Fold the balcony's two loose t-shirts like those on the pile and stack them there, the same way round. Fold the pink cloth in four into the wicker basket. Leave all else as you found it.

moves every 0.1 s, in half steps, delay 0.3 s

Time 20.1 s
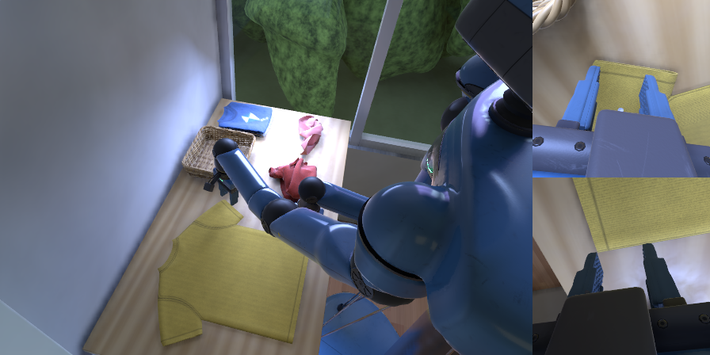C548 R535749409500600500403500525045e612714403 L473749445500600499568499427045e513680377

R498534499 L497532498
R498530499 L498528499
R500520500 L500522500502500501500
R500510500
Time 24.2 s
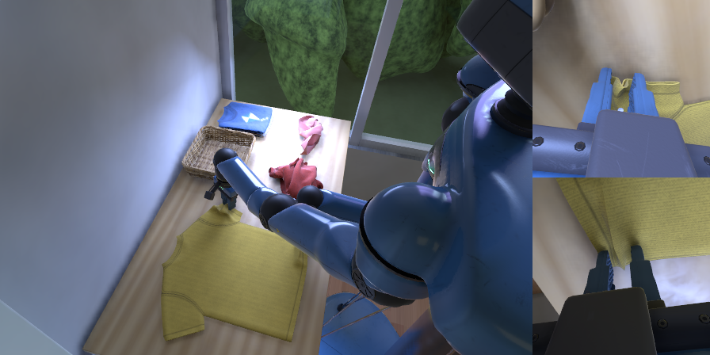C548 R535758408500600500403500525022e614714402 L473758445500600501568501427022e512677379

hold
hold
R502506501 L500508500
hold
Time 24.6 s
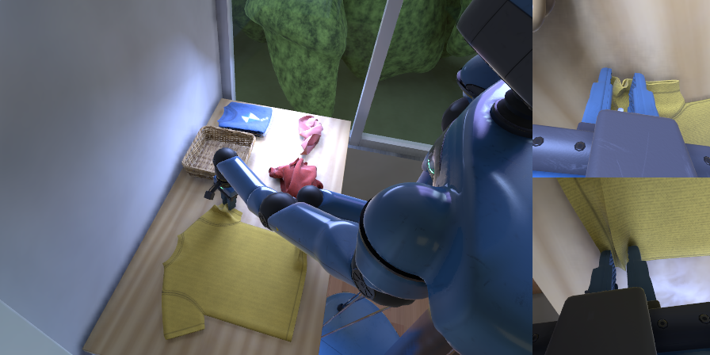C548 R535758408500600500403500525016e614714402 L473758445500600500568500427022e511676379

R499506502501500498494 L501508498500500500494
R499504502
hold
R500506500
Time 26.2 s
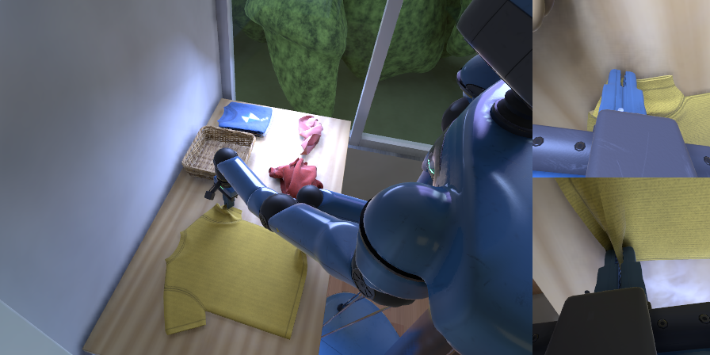C548 R535758408499600500403500525004e613714402 L473758445500600500568500427004e512677379

R501506503
hold
hold
hold
hold
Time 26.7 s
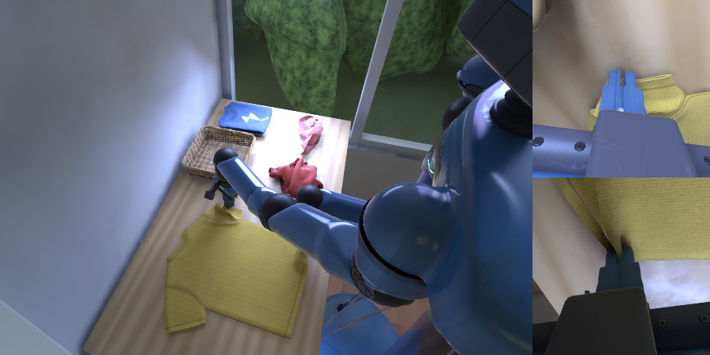C548 R535758408499600499403500525004e614714402 L473758445500600500568500427004e512677379

R500500500502502501500 L501496498503496499500
R502494501501502503500 L503482499506492501500
R501484498500500507500 L503464499510490504500
R503478495501502510500 L505450496512486503500
R504476493502502508500 L505446489513484501500
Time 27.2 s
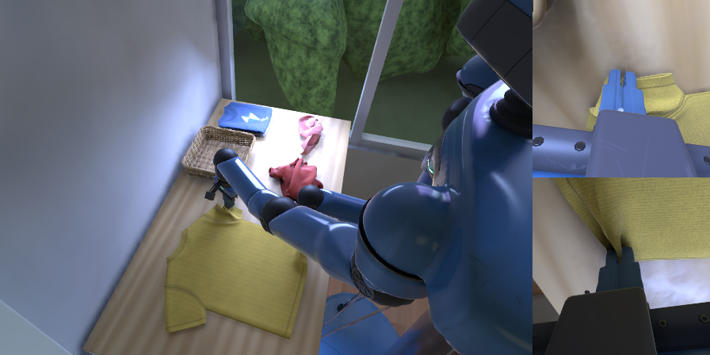C548 R535758408499600500403499526004e614714402 L473757445500600502570501428004e512679378

R501476494500502507500 L502448485513486501500
R498478492499502509500 L500450481513486501500
R497480489499502509500 L497452475512484500500
R498482485500502507500 L494456468513484498500
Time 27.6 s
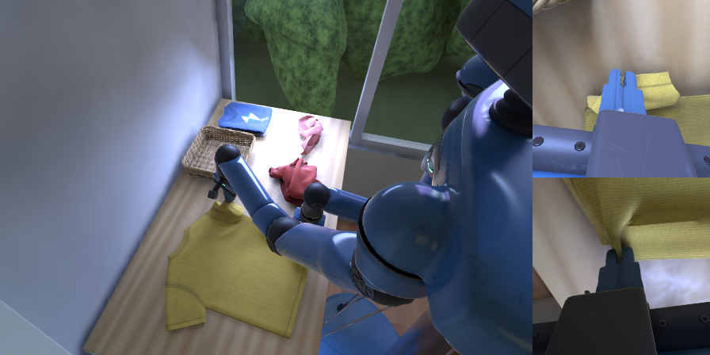C548 R535753407492600501404493527004e617714402 L474746444497599511577509436004e516689370

R499484483501504506500 L493460465513484498500
R497484482501502506500 L492464463513486498500
R496486483500502504500 L493468458511486497500
R494488482500502504500 L492474455511486497500
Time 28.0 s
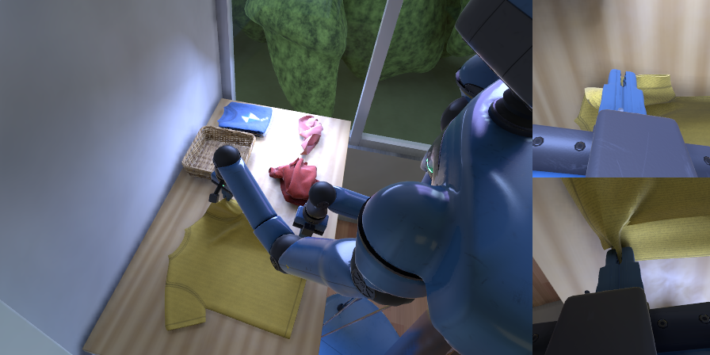C548 R535749405486599501405487529004e619714402 L473736438496598520583515447004e519696362

R495492481500502504500 L491480454512484496500
R496494479501504503500 L490484452510484495500
R496494479502504501500 L489488449510486495500
R495496478 L486494449509488494500
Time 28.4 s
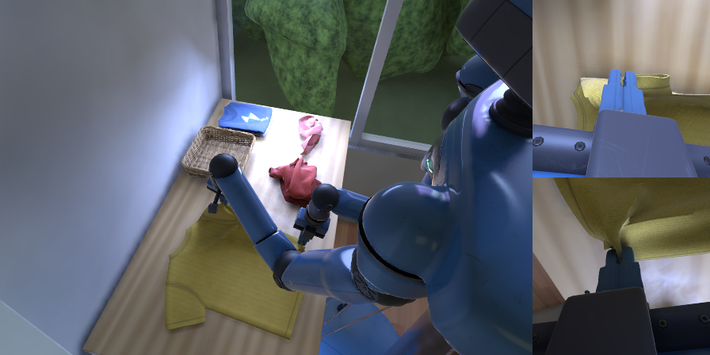C548 R534746400483598501406483531004e620714403 L471729427495595530590518460004e521702351

R494500480503502499500 L485500451507488493500
R494502480 L483504452507486493500
R495502481501502498500 L482506454507488493500
R495502485501502498500 L484508462506490494500
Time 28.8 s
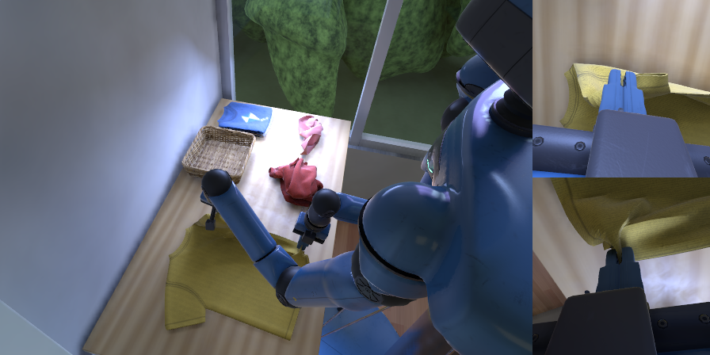C548 R533745396482598504407482533004e618714403 L468728416496593536594516470004e522706343

R495502490 L489508472505492496500
R499502494 L495504485
hold
hold
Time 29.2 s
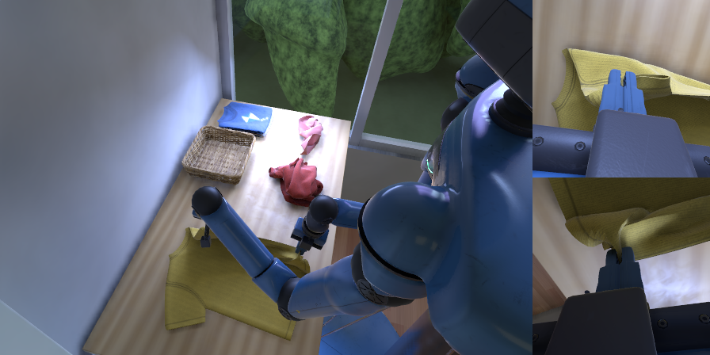C548 R531746392484599505407483534004e615714403 L465729407497592540597513478004e523707337

hold
hold
hold
hold
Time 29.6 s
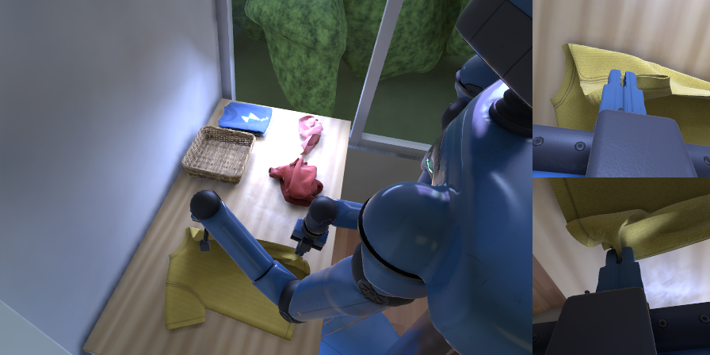C548 R532746392484599505407483534004e616714403 L465729407497591540597512478004e523708337

R498500496501502498500 L496504491501496498500
R496502491502502497500 L492508479502494497500
R497504486502502497500 L488514467504490493500
R496506483501502494500 L485520460504488490500
R494508482502502492500 L485524460505488489500
R495510485502504492500 L485528463505488489500
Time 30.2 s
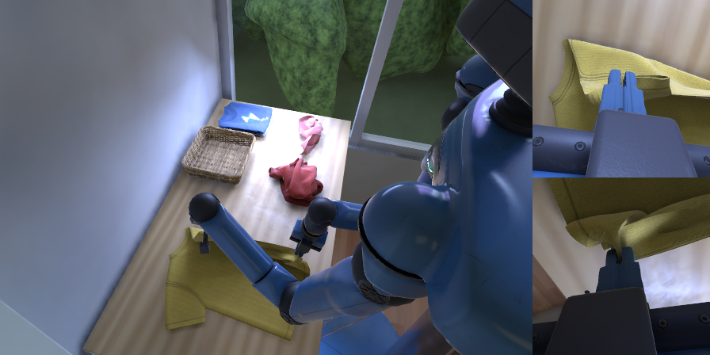C548 R531746391485599506407484534004e614714403 L464730404498591541598511481004e524708334

R496514488502504492500 L486534466505486489500
R497516489502502492500 L488538469503486488500
R496516491502502492500 L490542475503488488500
R497516493504502490500 L491544480503488488500
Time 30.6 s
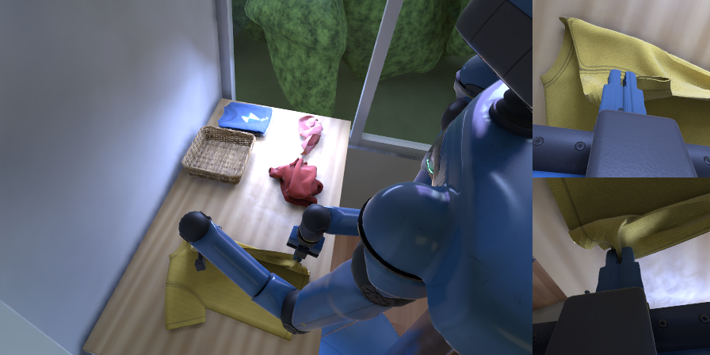C548 R530748388490599508407488536004e610714402 L461735396501590544599504490004e524709331

R499518494505502489500 L492546486503486488500
R500516496505502489500 L494546487503486488500
R499514497502502492500 L496538491502488489500
R500510500501502494500 L498528496501492491500
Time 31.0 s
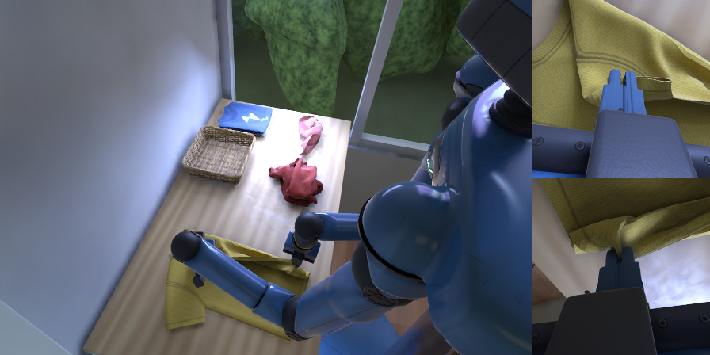C548 R529752386497599510407494537004e605713400 L458745390505588547600494499004e525710328

R500504500 L500514500
L500504500
hold
hold
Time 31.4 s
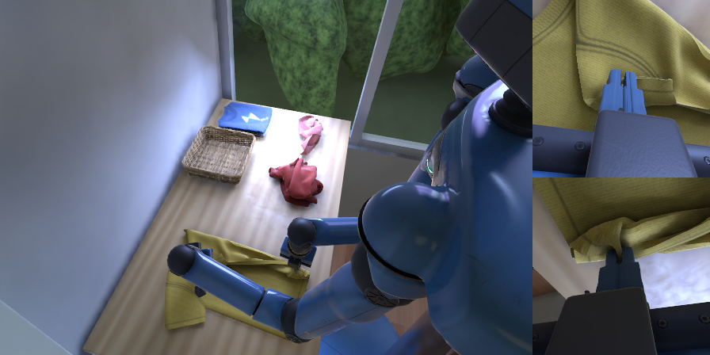C548 R529755385504599512408499538004e602713399 L457753389509587549599486508004e524710327

R502494501499500502500 L500484500500502504500
R502486501499500506500 L501468503499506509500
R503478502496498510500 L505454508498510511500
R503472502495496511500 L509442512499514513500
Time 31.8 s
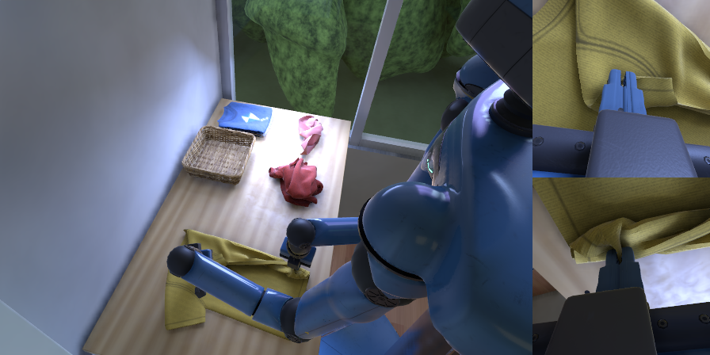C548 R529755385504599512408499538004e602713399 L457754389509587549599486508004e524710327

R503470507495498511500 L509440520498516515500
R504472509495498511500 L510442525495514516500
R504474512495496511500 L513446532495514516500
R505476515496498510500 L516452538496516514500
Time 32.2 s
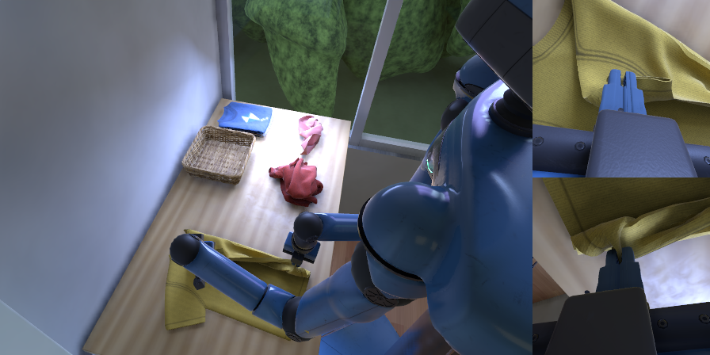C548 R530750386496599510407493537004e605713400 L458742391504588547600496499004e525710328

R506478518496498510500 L518456546494516513500
R507480519498496508500 L519460549493514512500
R506484520499498506500 L520468552494514510500
R506488520499498506500 L521476553494516510500
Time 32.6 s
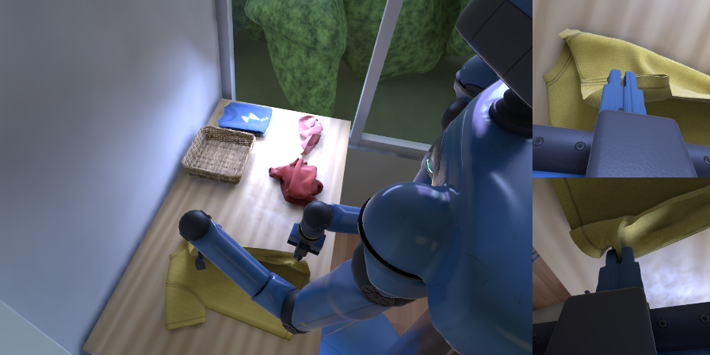C548 R531743389487599506407486535004e611714402 L462730400499590543599508486004e523708333

R508490521497498505500 L522482556494516510500
R509492524498498503500 L523488559492514509500
R509496524499496502500 L522494560492514509500
R507500523499496502500 L519500561490516508500
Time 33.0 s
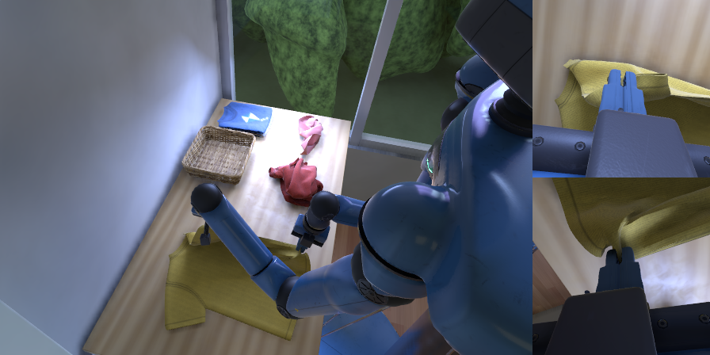C548 R532740394483598503407483534004e615714403 L467724412496592538596515474004e522706341

R506504525 L516510559489518507500
R506510525498498499500 L511518558489518507500
R505514522498496496500 L509524557489516507500
R504516521499496494500 L511528554488516504500
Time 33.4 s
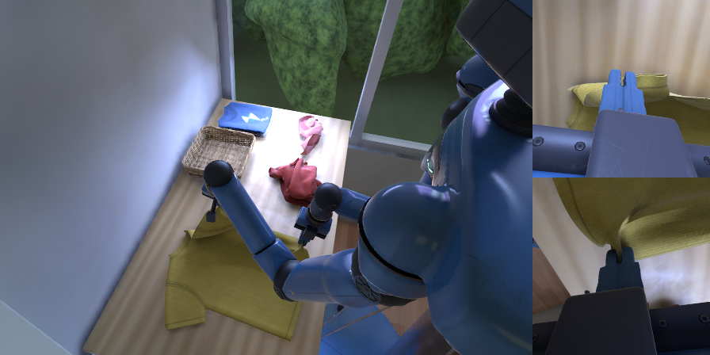C548 R534740399481598502407482532004e618714403 L471725425495595531591517462004e520702350

R505518519500498496500 L511534551487516502500
R505520519501498494500 L509540546487514502500
R505524519500496493500 L510544541489516503500
R504526521498498492500 L510550537487516502500
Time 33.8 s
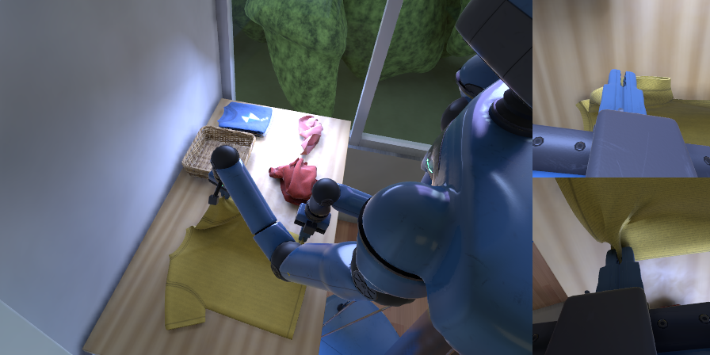C548 R535744404485599500406485530004e619714402 L473732437496597522585515449004e519696360

R503528518501498491500 L509554531486518501500
R505530515501500491500 L507554528486520501500
R505530510501502491500 L509556524487522499500
R505528508500504488500 L509554520488524497500
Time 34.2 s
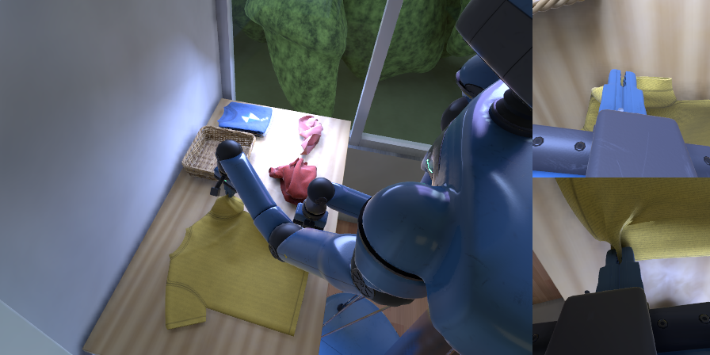C548 R535749408490600500405491528004e618714402 L475741445497599513579511439004e518691367

R503520507501504491500 L509544512489522498500
R502514504501502494500 L507532507491516499500
R503508499 L503518502
L500504500500502500500
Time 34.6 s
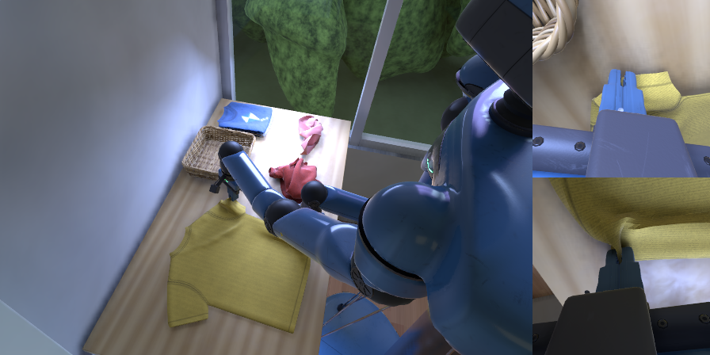C548 R536756410498600500405498530004e616714402 L477754450500600503567503426004e515680378

hold
R500500500498500499500
hold
hold
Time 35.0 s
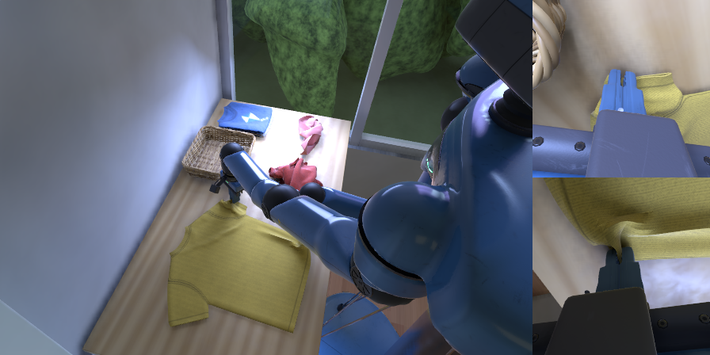C548 R537757410500600501405499530004e615714402 L478757450500600500563500423004e513673383

R501500498500500500510 L500500500500500500510
R501498498500500500506 L500498500500500500506
L500498500
hold
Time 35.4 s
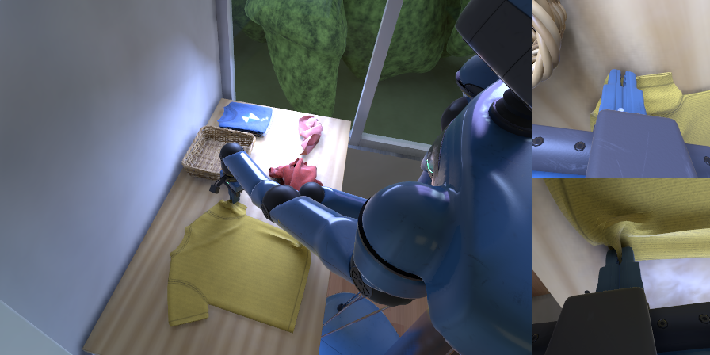C548 R536757411500600500405500530004e615714402 L478757450500600500563500423004e513673383

hold
hold
R500500500500500500510 L500500500500500500511
hold
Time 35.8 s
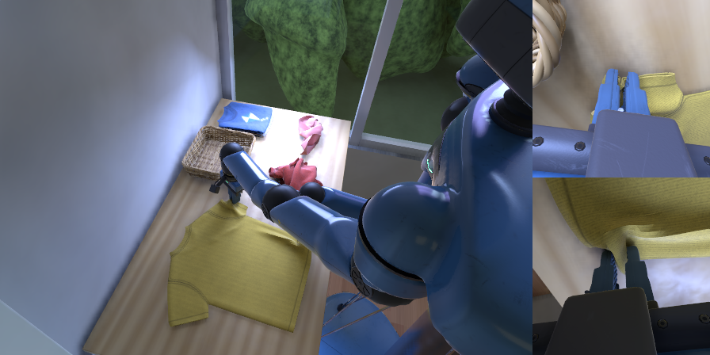C548 R537757410500600500405500530010e615714402 L477757450500600500563500423009e513673383

hold
hold
hold
hold
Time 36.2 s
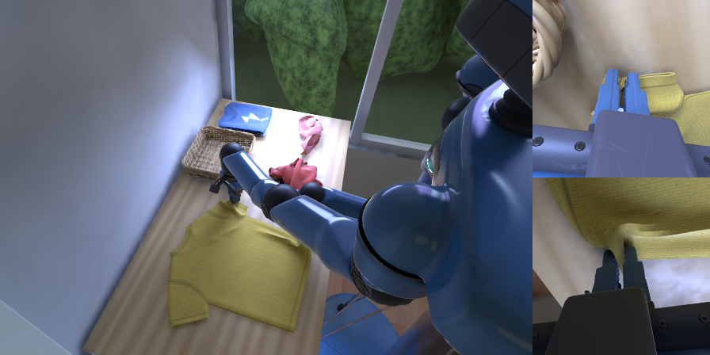C548 R537757410500600500405500530012e615714402 L477757450500600500563500423015e513673383

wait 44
R500500500500500500510 L501498498500500500510
hold
hold
L500500500
hold
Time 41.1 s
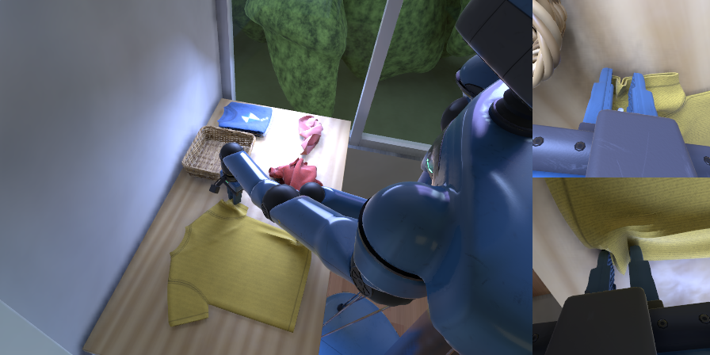C548 R537757410500600500405500530020e615714402 L477757450500600501563500423020e513673383

hold
R500500500500500500510 L500500500500500500510
hold
hold
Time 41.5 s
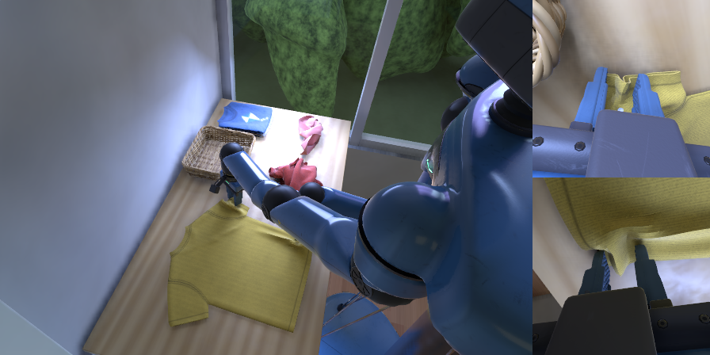C548 R537757410500600500405500530030e615714402 L477757450500600500563500423030e513673383

hold
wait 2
R501482498 L502482501
R501464498 L500466500
R500462500500506500500 L501464498500494500500
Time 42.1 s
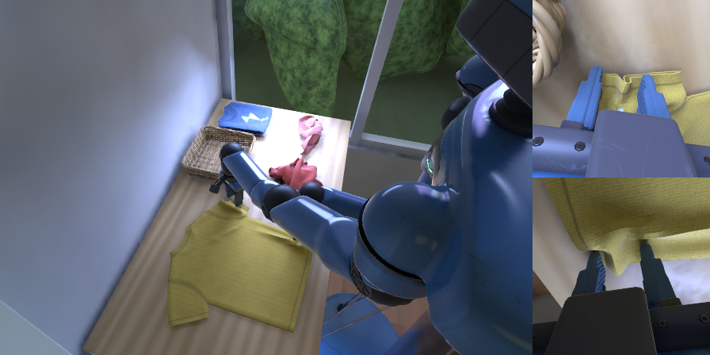C548 R536757411500600500405500530040e615714402 L477757450500600500563500423040e513673383

R500470500500512500500 L501470498500488500500
R500482500500520500500 L500480500500482500500
R500494500500528500500 L500492500498474499500
R500498500500530500500 L500496500498470499500
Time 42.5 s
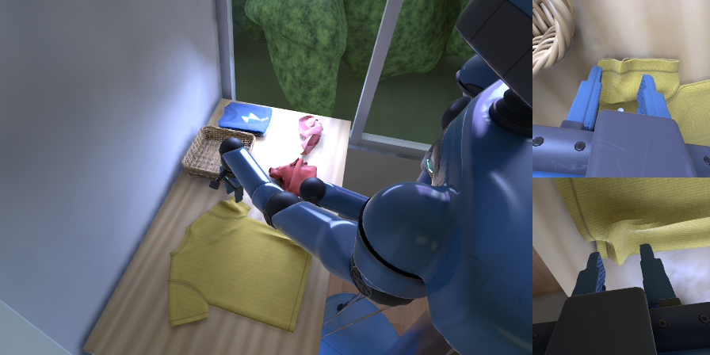C548 R537751410500600500406500533040e613714402 L478751450500600501566500425040e514677381

R502498501500530500500 L500496500500472500497
R503496499500530500500 L500496500500472500500
R503498499500530500497 L501496498500472500500
R501498498500528500500 L500496500500472500500
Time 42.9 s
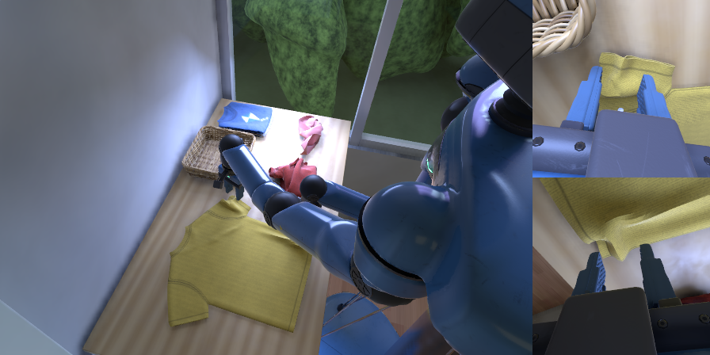C548 R537749410500600500415500552040e613714402 L478748450500600500579500439040e514677380

R501498498500528500500 L500498500500470500500
R503498499500530500500 L500496500500470500500
R503498499500530500500 L501496498500472500500
R504498498500530500500 L501498498500472500500
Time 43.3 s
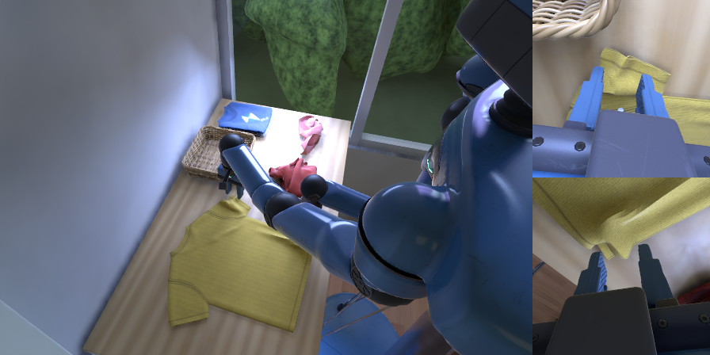C548 R537749410500600500428500570037e613714402 L478748450500600500591500458037e515677380

R504498498500530500500 L501498498500472500500
R503498499500530500500 L500498500500472500500
R503498499500528500500 L500498500500472500497
R504500498500528500500 L501498498500472500497
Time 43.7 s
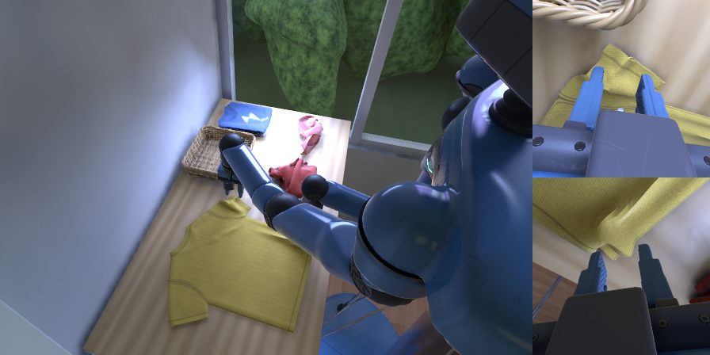C548 R538748410500600500447500585037e613714402 L478747450500600500598500479037e515678380

R504500498500530500497 L501498498500472500500
R506498499500530500500 L501498498500472500500
R506498499500530500500 L500498500500470500500
R506500499500530500500 L501500498500470500500
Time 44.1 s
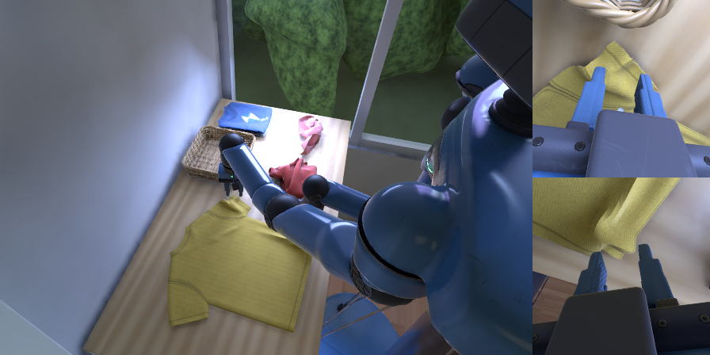C548 R538748410500600500467500594037e614714402 L478747450500600500600500501034e515678380

R506500499500528500500 L500498500500472500500
R504498498500528500500 L501498498500472500500
R505498496500530500500 L500498500500472500500
R507500497500530500500 L501500498500472500500
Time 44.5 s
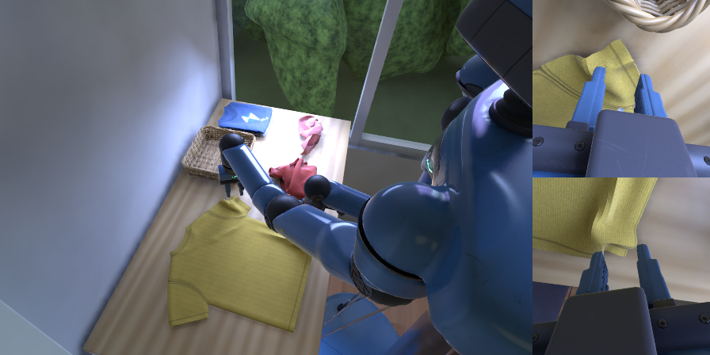C548 R540748410500600500492500600034e615714402 L478747450500600500597500526034e515679379

R506500499500530500500 L501498498500472500497
R506500499500530500500 L501500498500472500500
R507500497500528500500 L500500500500472500500
R506498499500522500500 L501500498500478500500
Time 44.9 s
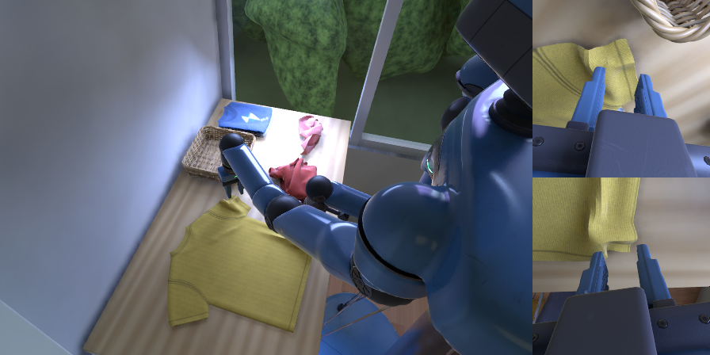C548 R541748409500600500516500599034e617714402 L478747449500600500589500546034e515679379

R503498499500516500500 L501498498500484500500
hold
R501500498500502500500 L500500500500498500500
hold
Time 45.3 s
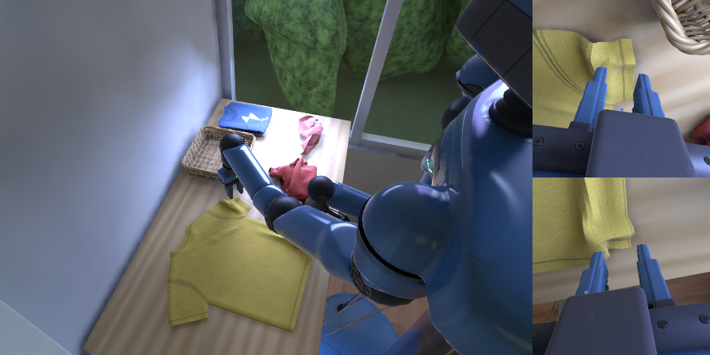C548 R542748409500600500532500595034e617714402 L478747449500600500580500560031e515679379

hold
R499506502 L501506503500498500500
R497512505 L501512503502496501500
R494518506 L501520506503496502500
R491524506497498501500 L502526508505496503500
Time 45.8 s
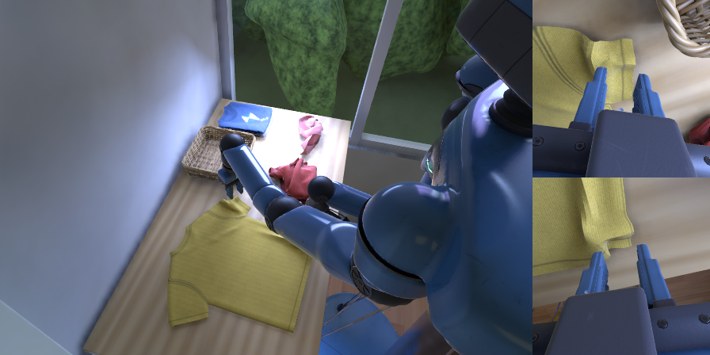C548 R542748409500600500534500594034e618714402 L478747449500600500579500562031e515679379

R490526508 L502528508504494505500
R490524508 L501528506504494505500
R493520507 L501522506505496503500
R495514504500498500500 L501516506503496502500
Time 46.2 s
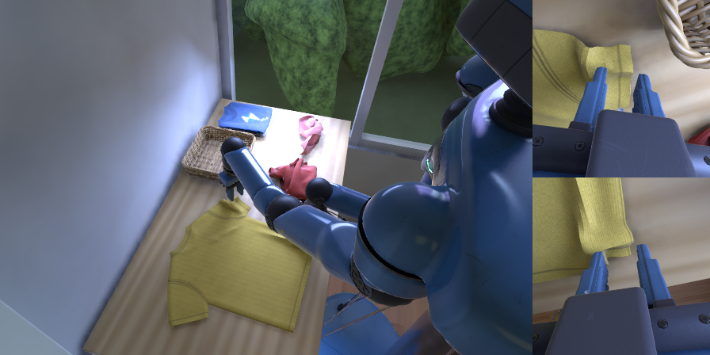C548 R540753410500600499533501594034e617714402 L478752451498600503576500565031e516679379

R496506502 L501508503
R499502502
hold
hold
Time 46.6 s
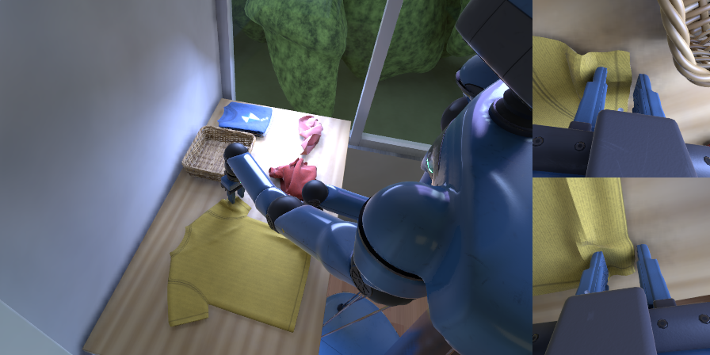C548 R539756411500600499532501595034e617714402 L479756452496600505574500567031e516679380

hold
L500502500
R501502498 L500504500
L500506500
R500502500 L500506500
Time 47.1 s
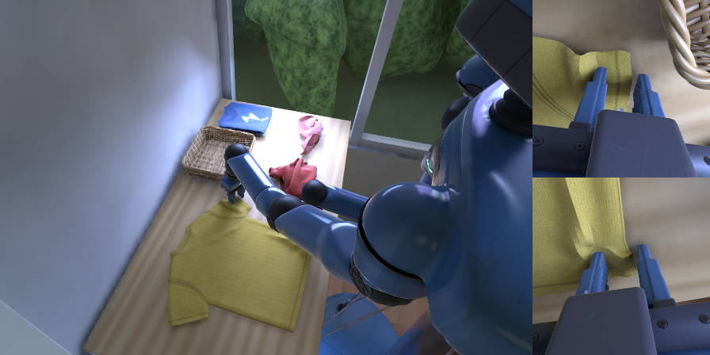C548 R539757411500600499532501595034e616714402 L479757452496600505574500567031e516679380

L500506500
R500500500500500500492 L500506500500500500493
hold
hold
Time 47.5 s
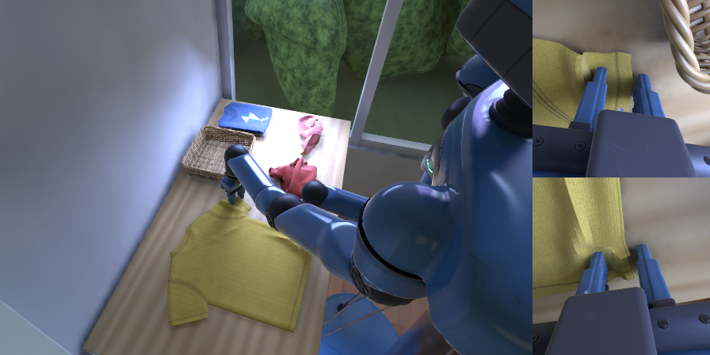C548 R539757411500600499532501595034e617714402 L478758452496600505574500567031e516678380

hold
R500502500
hold
R499502502
R499502502
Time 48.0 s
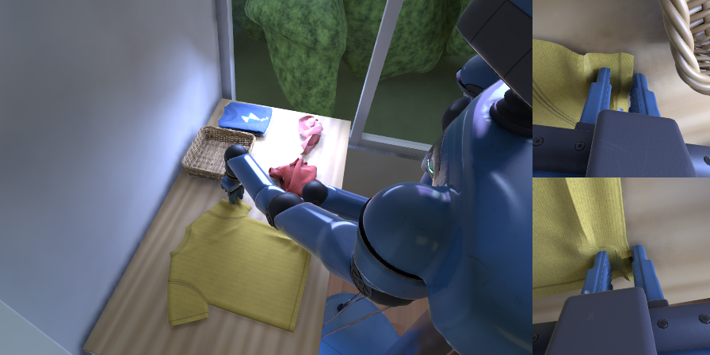C548 R539757411500600499532501595026e617714402 L478758452495600505574500567025e516678381

hold
R500502500
hold
R500502500
R500504500
hold
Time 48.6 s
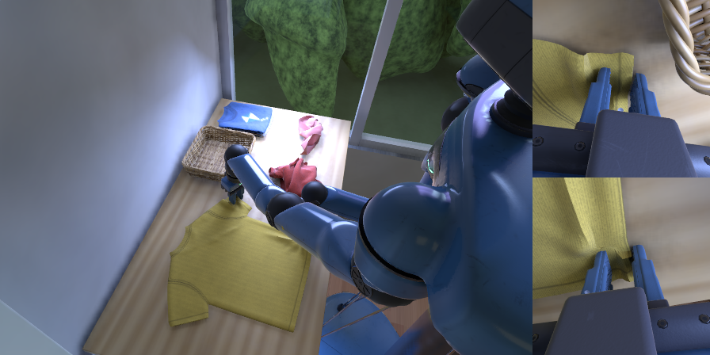C548 R539758411500600499532501595026e617714402 L478758452495600505574500567025e516678381

hold
hold
R499504502500500500492 L500508500500500500494
hold
L502506501
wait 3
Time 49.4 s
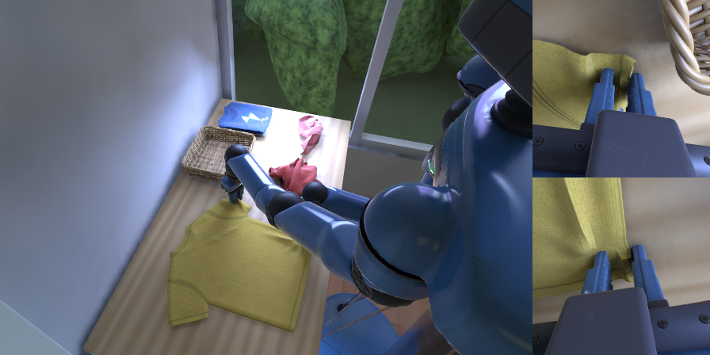C548 R539758411500600499532501595026e617714402 L478758452495600505574501567019e516677381

R502502501501500498494 L501506498501500498493
hold
R499504502500500500496 L501506498500500500496
L503506499500500500500
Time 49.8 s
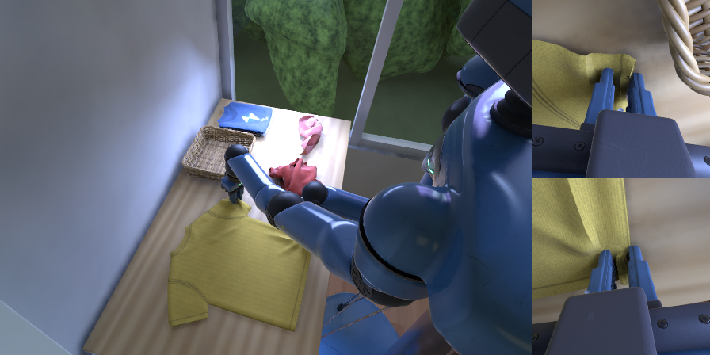C548 R539758411500600499532501595012e617714402 L478758452495600505574500567012e516677381

L503508499
hold
L501506498
hold
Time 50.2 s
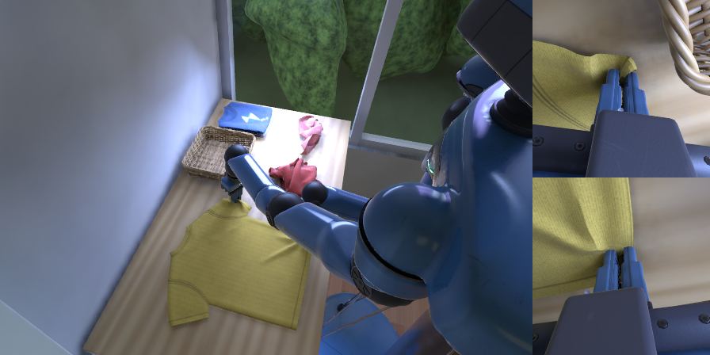C548 R539758411500600499532501595007e617714402 L478758452495600505574500567007e516677381

hold
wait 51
R500500500502500501500 L501494498503496499500
R500494500502500504500 L500482496507492500500
R499486497503500507495 L498466492512490500495
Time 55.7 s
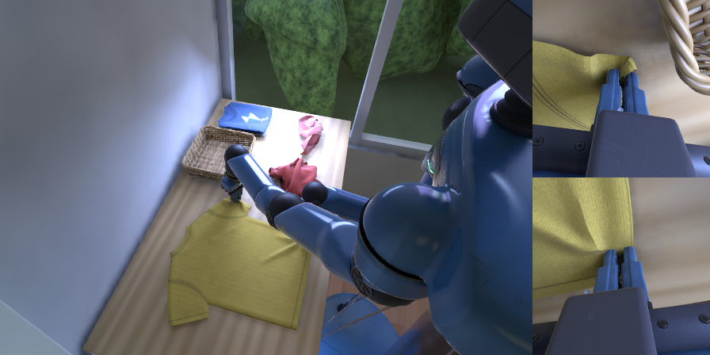C548 R539758411500600499532501595007e617714402 L478758452495600505574500567007e516678381

R499480494503502507500 L497452489513486501500
R498478492505502508500 L496448483514484499500
R498480492505500508500 L494452480514486499500
R498482492503500507500 L492456474514486499500
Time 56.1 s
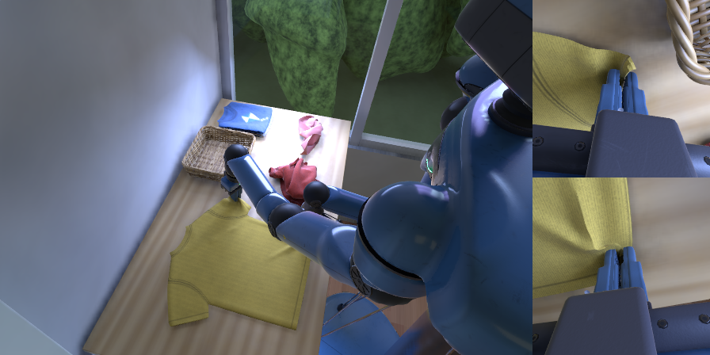C548 R539756411497600500532501595006e618714402 L478754451495599510571497571006e518685375

R497482489503500507500 L490458470514486499500
R497484486503500507500 L489460465514486497500
R497486486503500507500 L488464462512486496500
R497488486504500505500 L489468460512486496500
